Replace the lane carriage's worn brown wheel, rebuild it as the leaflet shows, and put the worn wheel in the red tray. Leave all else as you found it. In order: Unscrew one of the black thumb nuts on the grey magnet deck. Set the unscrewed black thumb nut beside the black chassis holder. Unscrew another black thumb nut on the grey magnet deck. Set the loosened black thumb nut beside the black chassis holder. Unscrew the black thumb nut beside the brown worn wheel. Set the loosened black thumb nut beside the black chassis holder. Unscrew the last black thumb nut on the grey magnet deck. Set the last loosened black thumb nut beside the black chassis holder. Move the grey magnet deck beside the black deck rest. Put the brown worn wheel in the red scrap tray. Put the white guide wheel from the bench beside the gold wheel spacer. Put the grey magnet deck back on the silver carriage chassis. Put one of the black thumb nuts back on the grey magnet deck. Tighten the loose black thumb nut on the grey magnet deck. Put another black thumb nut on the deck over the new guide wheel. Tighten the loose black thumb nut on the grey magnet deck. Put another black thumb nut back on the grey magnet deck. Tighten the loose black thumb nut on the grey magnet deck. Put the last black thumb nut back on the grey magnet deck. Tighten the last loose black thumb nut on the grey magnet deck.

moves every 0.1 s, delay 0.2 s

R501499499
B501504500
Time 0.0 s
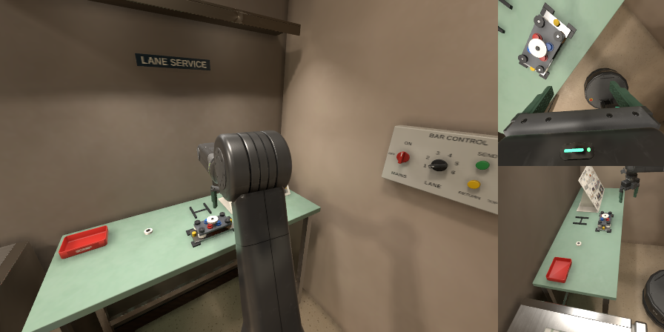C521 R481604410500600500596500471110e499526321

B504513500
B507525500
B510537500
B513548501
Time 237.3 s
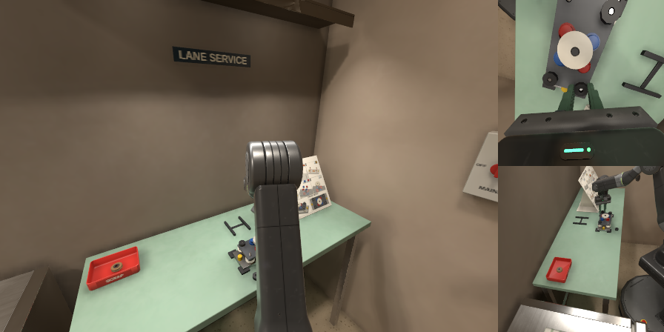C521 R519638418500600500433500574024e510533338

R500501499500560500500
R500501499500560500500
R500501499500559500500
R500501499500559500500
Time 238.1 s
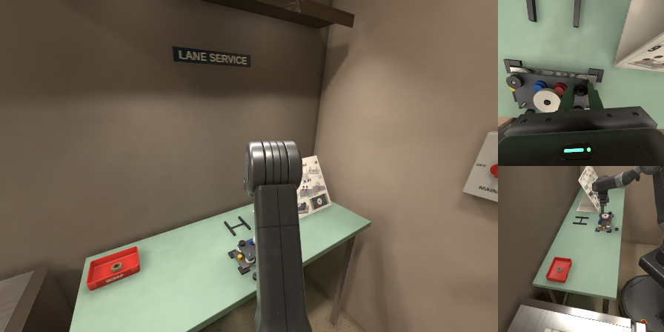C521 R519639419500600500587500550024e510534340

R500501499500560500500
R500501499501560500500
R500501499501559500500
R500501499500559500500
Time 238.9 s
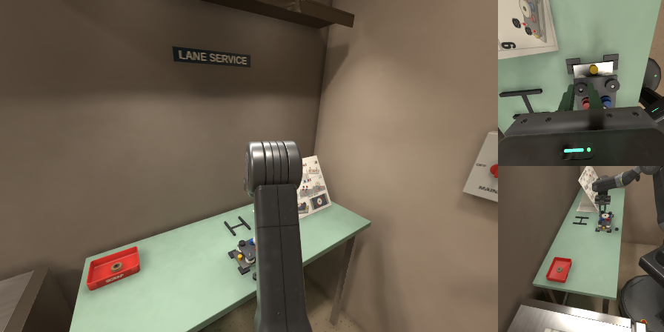C521 R519640419500600500530500405024e510534340

R500501499501560500500
R500501499500559500500
R500501499500559500500
R500501499501555500510
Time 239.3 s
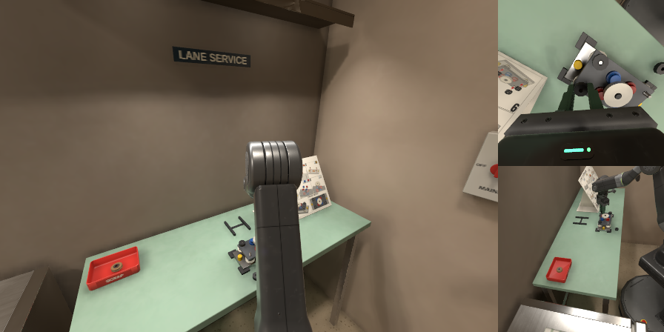C521 R519640419500600500444500417024e510534340

R500501499501535500509
R500501499500514500500
hold
hold
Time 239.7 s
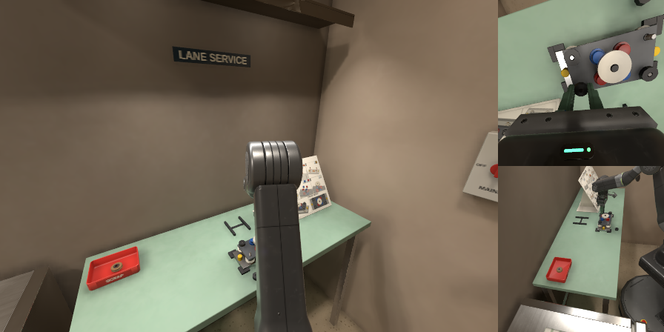C521 R519640419500600500406500467034e510534340

hold
hold
hold
R501499499500476500500
R501499499500451500500
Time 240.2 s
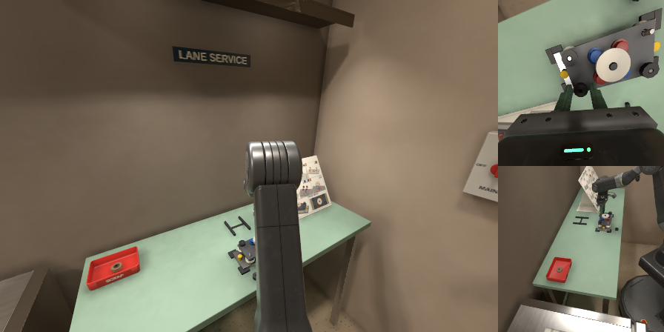C521 R519639418500600500405500468033e510533338

R500499499500442500500
R500499499500441500500
R500499499500440500500
R500499499500441500500
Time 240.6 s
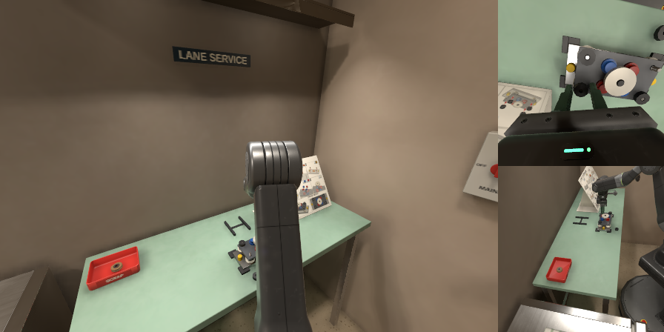C521 R519639418501600500448500415033e510533338

R500499499500441500500
R500499499500441500500
R501499499500441500500
R501499499500441500500
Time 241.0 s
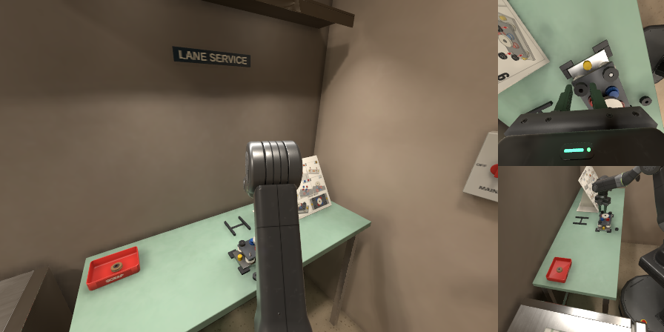C521 R519639418500600500534500406033e510533338

R500499499500441500500
R500499499500441500500
R500500499500441500500
R501500499500441499500
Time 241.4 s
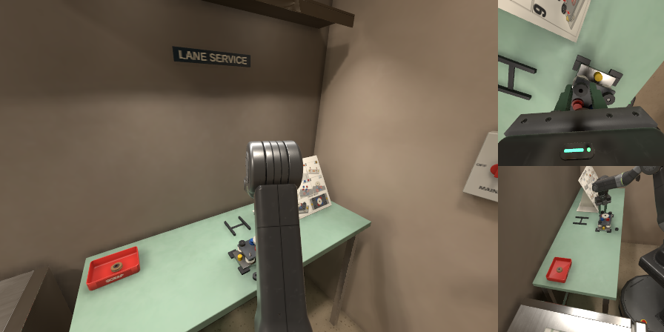C521 R519638418500600500595500468033e510532338

R501499499500441499500
R500499499500441500500
R500499499500441500500
R500499499500441500500
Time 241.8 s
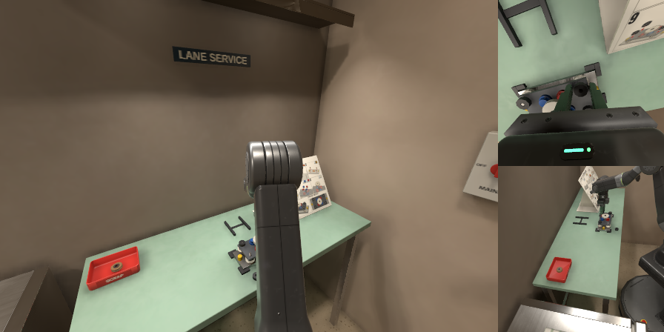C521 R519639418500600500584500554033e510533338

R500499499500441500500
R500499499500441500500
R500499499501441500500
R500499499501441500500
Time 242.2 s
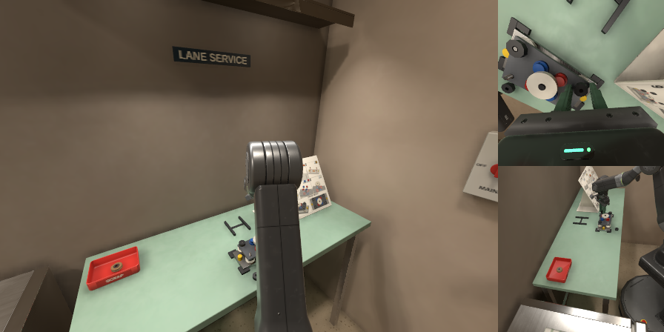C521 R519638418500600500510500599033e510533338

R501499499500441499500
R501499499500441499467
R500500499500441500500
R500499499500445500500
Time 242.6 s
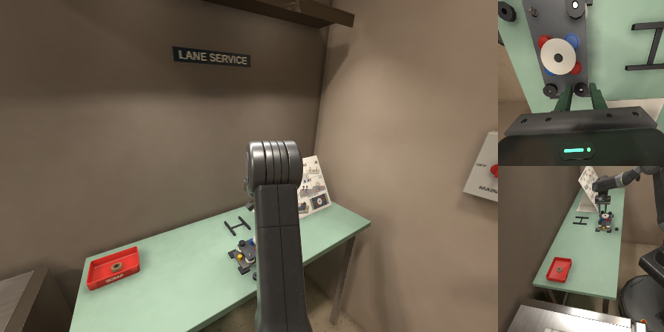C521 R519638418500600500429500570033e510533338

R500499499500467500500
R500499499500493500500
R500499499500524501500
R500500499500547501500
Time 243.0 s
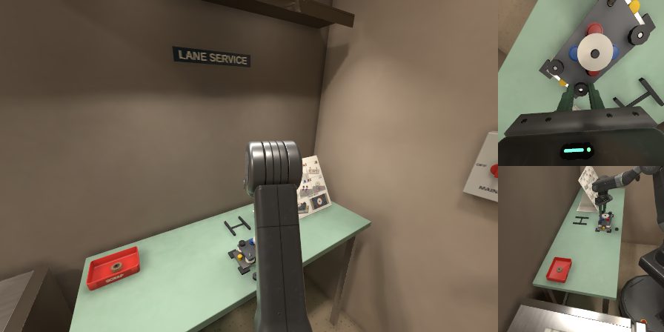C521 R519638418500600500401500516026e510533338

R500500499500557500500
R500500499500559500500
R500500499501559500500
R500500499500559500500
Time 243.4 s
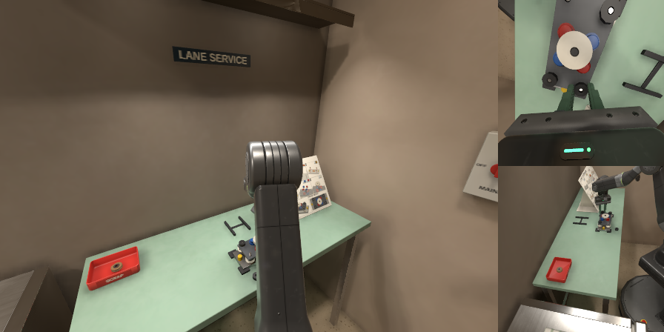C521 R519638418500600500434500575025e510533338

R500500499500559500500
R500500499501559500500
R500500499500558501500
R500500499500558501500
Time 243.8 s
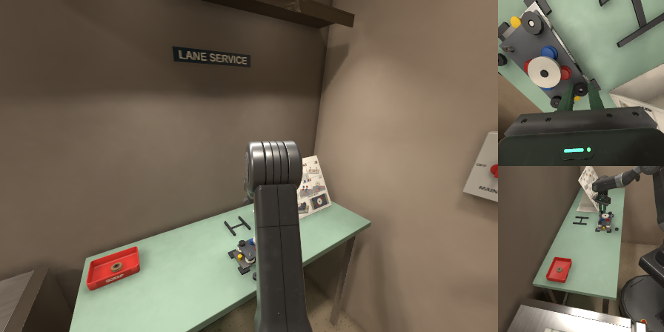C521 R519638418500600500517500599025e510533338

R500500499501559500500
R500500499500559500500
R500500499500559500500
R500500499501559500500
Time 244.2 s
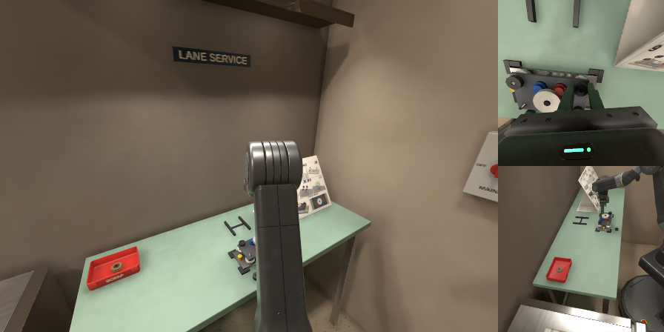C521 R519638418500600500587500549025e510533338

R500500499500559500500
R500500499500559500500
R500500498500559500500
R500500499500559500500
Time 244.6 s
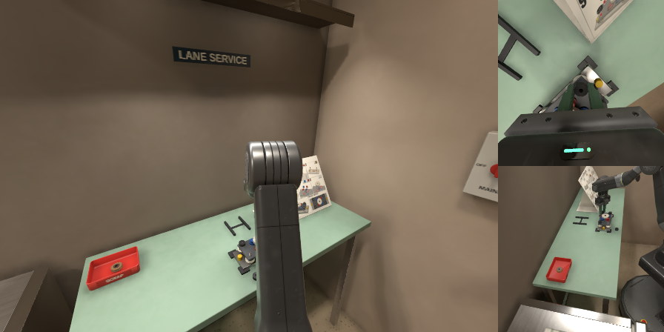C521 R519639418500600500593500463025e510533338

R500500499500558500500
R500500499501558500500
R500500499501559500500
R500500499500559501500
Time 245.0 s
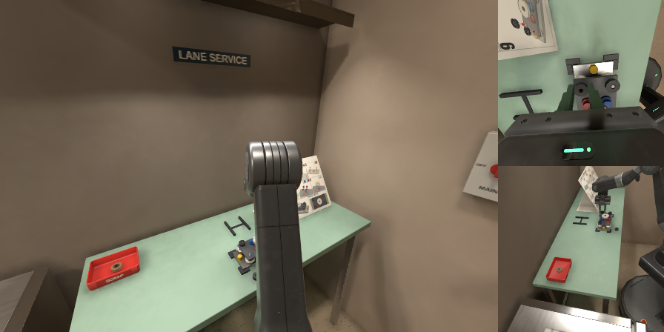C521 R519639418500600500530500404025e510533338

R500500499500559501500
R500500499501559500500
R500500499500559500500
R500500499500555500510
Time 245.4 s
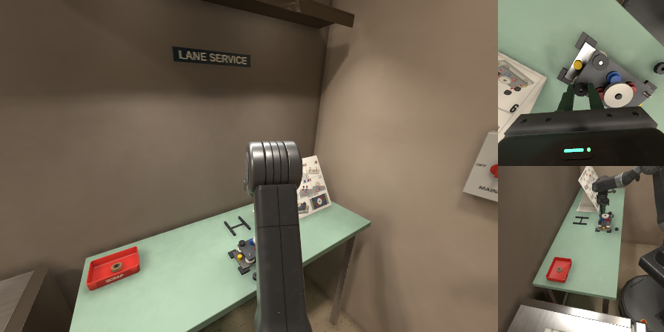C521 R519639418500600500444500417025e510533338

R500500499501535500507
R500500499500514500500
R500500499500503500500
R500499499
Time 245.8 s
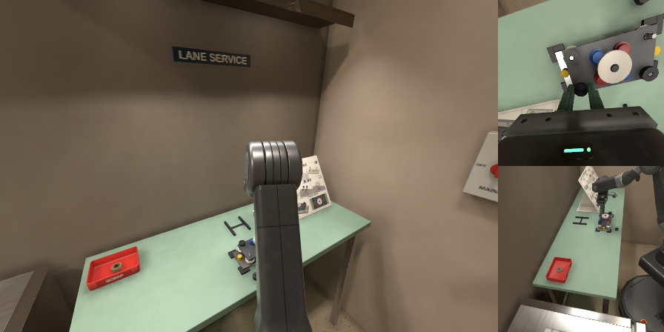C521 R519639418500600500405500468027e510533338

hold
hold
hold
hold
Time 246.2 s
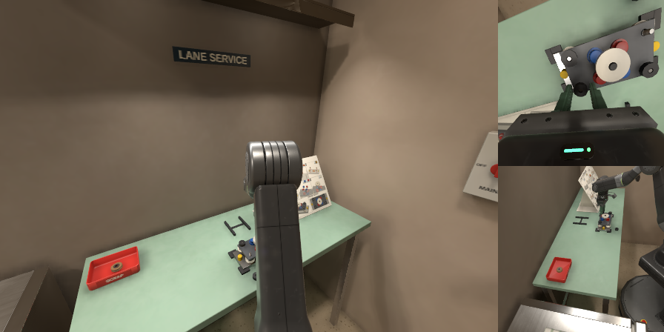C521 R519639418500600500405500469032e510533338

R501499499500475500500
R501499499500450500500
R500499499500442500500
R500499499500441500500
R500499499500441500500
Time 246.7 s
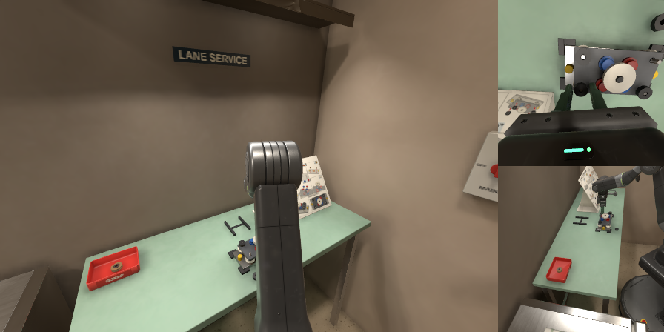C521 R519639418500600500439500421032e510533338

R501500499500441500500
R500500499500441500500
R500499499500441500500
R500499499500441500500
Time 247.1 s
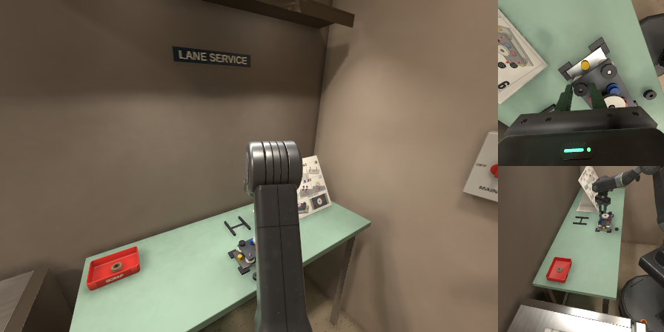C521 R519639418500600500523500403032e510533338

R501499499500441500500
R501499499500441500500
R500499499500441500500
R500499499500441500500
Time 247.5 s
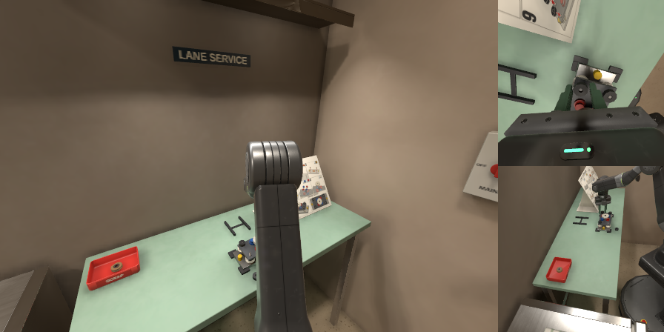C521 R520639418500600500591500458032e510533338

R500500499500441500500
R500500499500441500500
R500499499500441500500
R500499499501441500500
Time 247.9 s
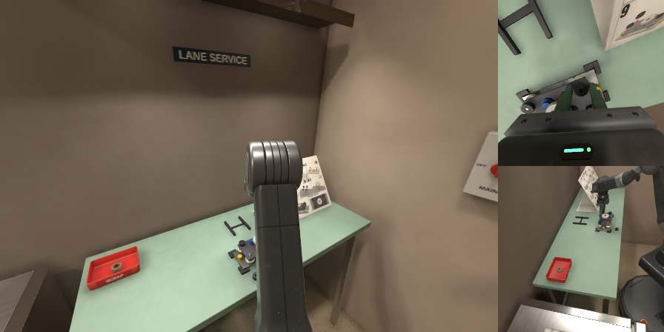C521 R519639418500600500590500544032e510533338

R501499499501441500500
R501499499500441499500
R500499499500441499500
R500500499500441500500
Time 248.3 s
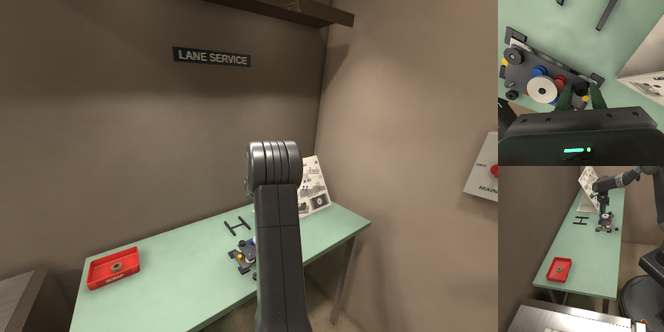C521 R520639418500600500522500598032e510533338

R500499499500441500500
R501499499500441500500
R500499499500441500467
R500499499501441500500
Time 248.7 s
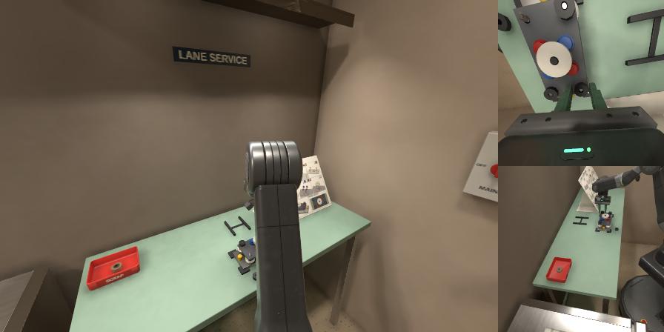C521 R519639418500600500437500578032e510533338

R500499499501445500500
R501499499500467500500
R501499499500493500500
R500499499500524500500
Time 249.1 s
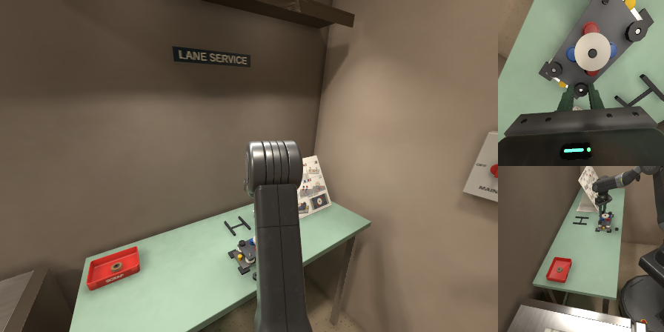C521 R519639418500600500401500516026e510533338

R500500499500547500500
R500500499500557500500
R501500499500559500500
R501500499500559500500
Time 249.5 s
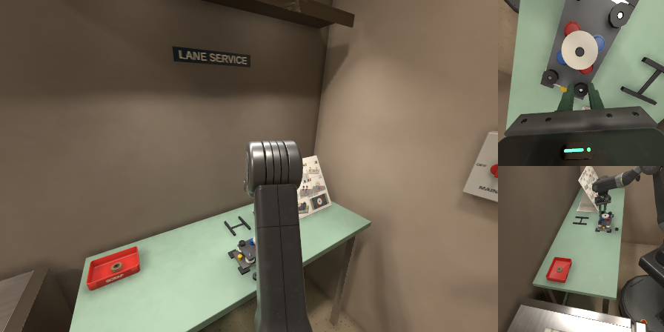C521 R519639418500600500426500567026e510533338

R501500499500559500500
R501500499500559500500
R501500499500558501500
R501500499500558501500
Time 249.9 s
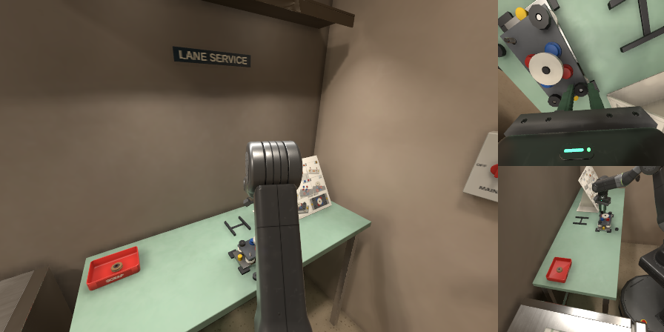C521 R519640419500600500506500600026e510534340

R501500498500559500500
R501500498500559500500
R501500498500559500500
R501500498500559500500
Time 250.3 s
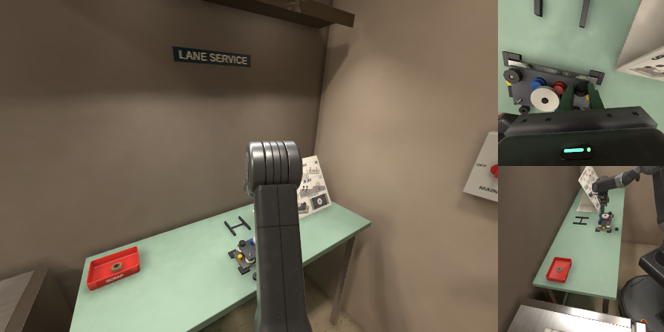C521 R519640419500600500581500559026e510534340

R501500498500559500500
R500500498500559500500
R500500498500559501500
R500500498500559501500
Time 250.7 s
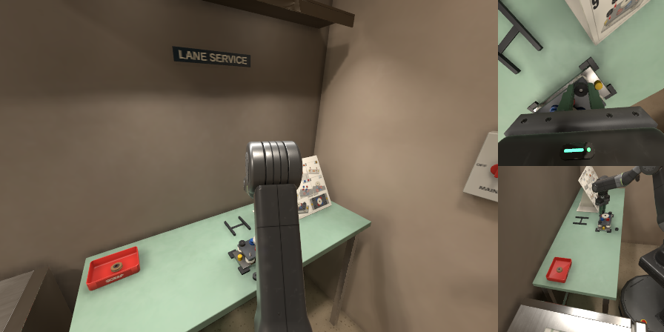C521 R520639418500600500596500473026e510533338

R500500498500559500500
R500500498500558500500
R500500498501558501500
R500500498501559500500
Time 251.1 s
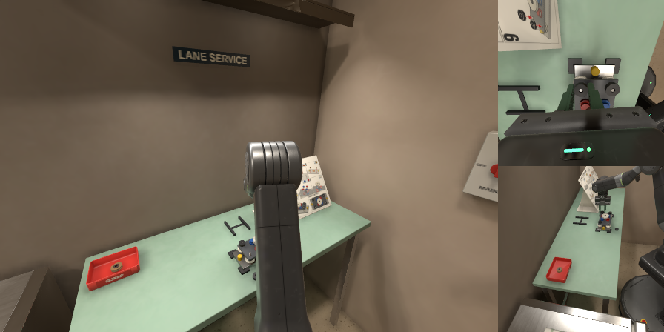C521 R519639418500600500540500408026e510533338

R500500499500559500500
R500500499500559501500
R500500499501559500500
R500500499500559500500
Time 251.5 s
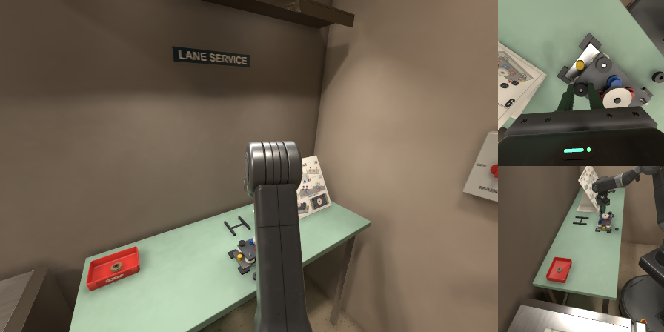C521 R519639418500600500454500411026e510533338

R500500499500555501510
R500500499501535500507
R500500499500514500500
hold
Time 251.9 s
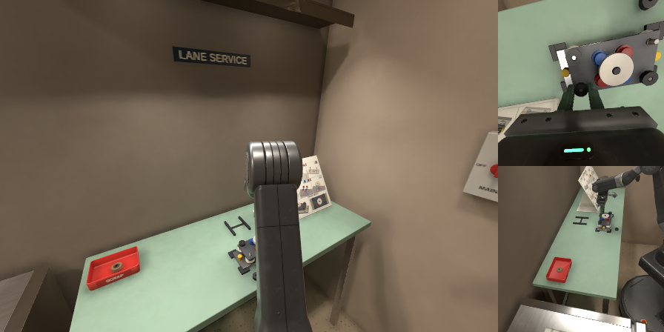C521 R519640419500600500406500466026e510534340

hold
hold
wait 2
R500499499501475500500
R500499499501450500500
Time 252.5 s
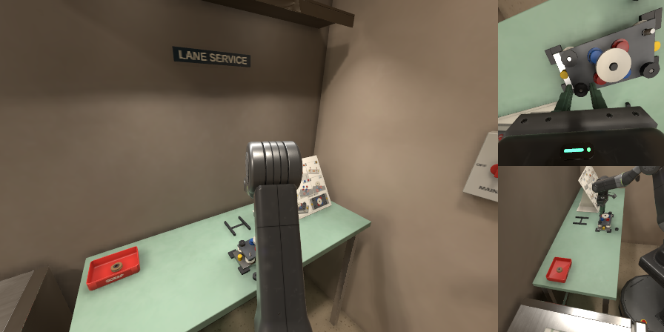C521 R519639418500600500405500469033e510533338

R501499499500441500500
R501499499500441499500
R500499499500441499500
R500499499500441500500
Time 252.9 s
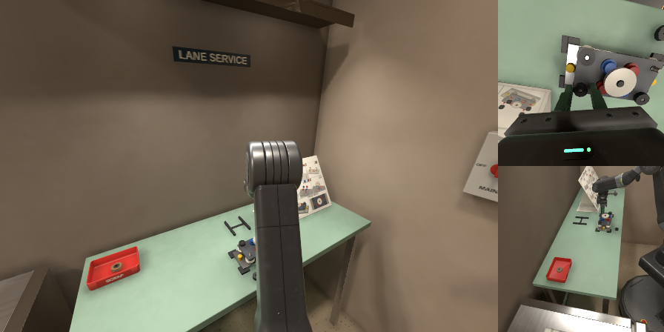C521 R520639418500600500448500415033e510533338

R500499499500441500500
R500499499500441500500
R500499499500441500500
R501500499500441500500
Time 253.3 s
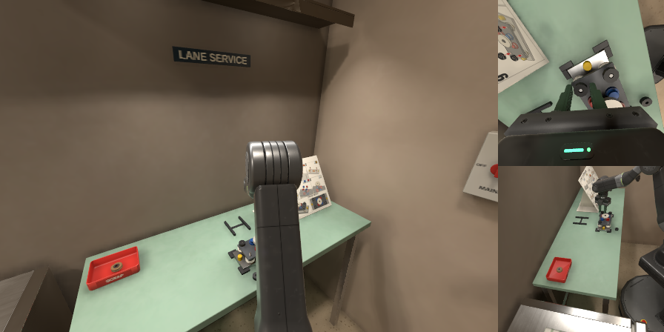C521 R519639417500600500534500406033e510533338

R501500499500441500500
R500499499500441499500
R500499499500441499500
R500499499500441500500
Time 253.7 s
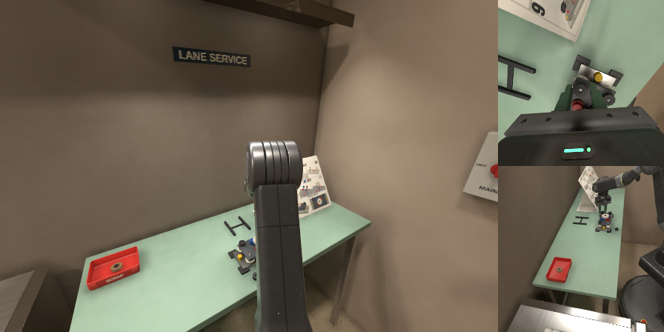C521 R520639418500600500595500468033e510533338

R501499499500441500500
R501499499500441500500
R500499499500441499500
R500499499500441499500
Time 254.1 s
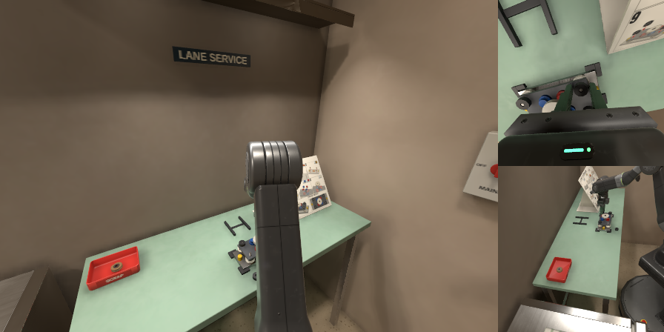C521 R520639417500600500584500554033e510533338

R500499499500441500500
R500499499500441500500
R500500499500441500500
R500500499500441500500
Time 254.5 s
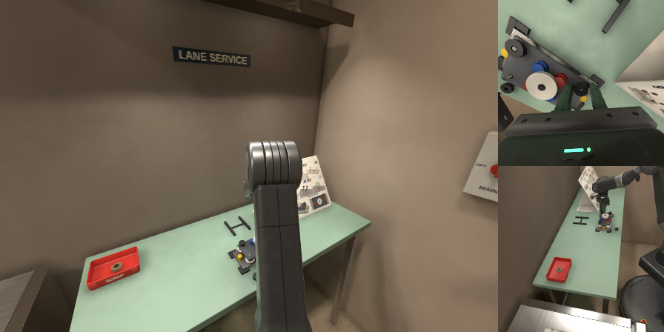C521 R520639418500600500510500599033e510533338

R501499499500441500500
R501499499501441500467
R500499499501441500500
R500499499500445500500
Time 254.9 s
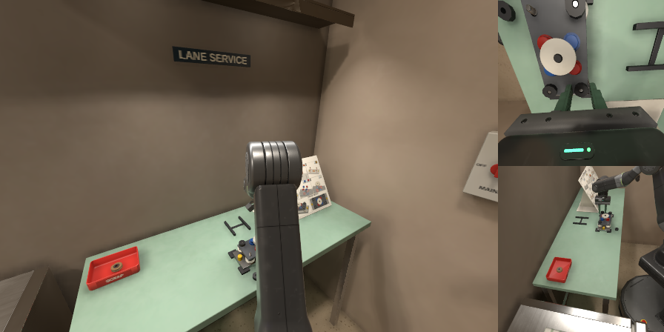C521 R519639418500600500429500570033e510533338

R500499499500466500500
R501500499500493500500
R500500499500524500500
R500500499500548500500
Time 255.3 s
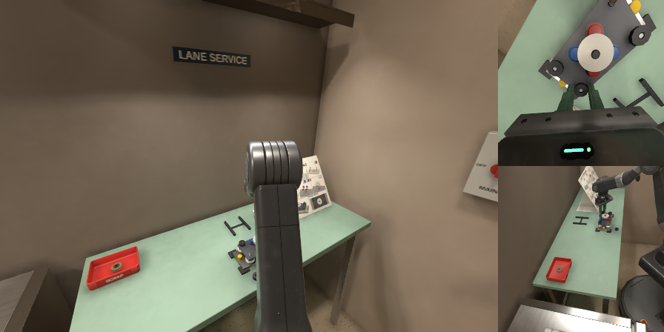C521 R519639418500600500401500515025e510533338

R500500499500557500500
R501500499500559500500
R501500499500559500500
R501500499500559500500
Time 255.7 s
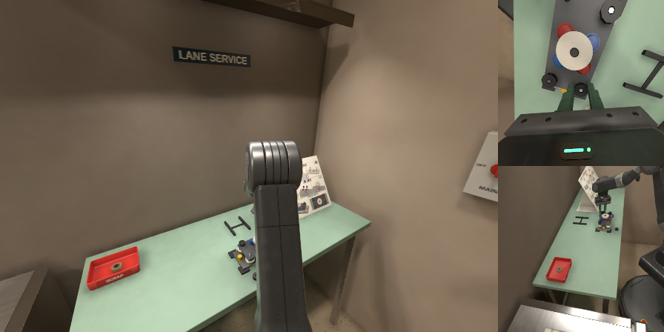C521 R519640419500600500433500575025e510534340

R501500499500559500500
R501500499500559500500
R501500499501558500500
R501500498501558500500
